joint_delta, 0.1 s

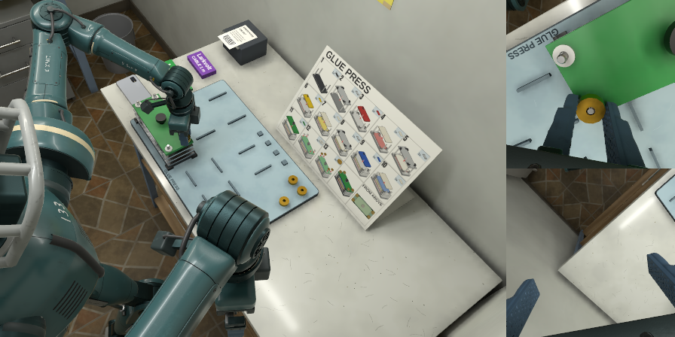R joints 147 22 -115 84 -39 98 -127, 404 -102 437, 0 0 -100, 0 100 0, 110. L joints 31 104 -45 123 -87 72 -166, 300 435 105, 0 0 -100, 17 99 0, 27. Torso joints 389. Base. Camera 394 -297 1054, 7 54 -84, 100 -8 4

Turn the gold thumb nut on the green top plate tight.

L500501499500501499499515 B500500500
